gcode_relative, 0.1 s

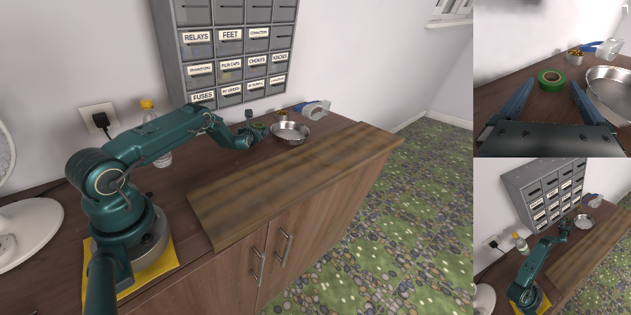R 539 237 17, 77 58 -27, 60 -80 0, 75. Camera 49 -328 421, 45 66 -60, 83 -56 0

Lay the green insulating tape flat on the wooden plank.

G91 G1 X4.5 Y2.1 Z0.2
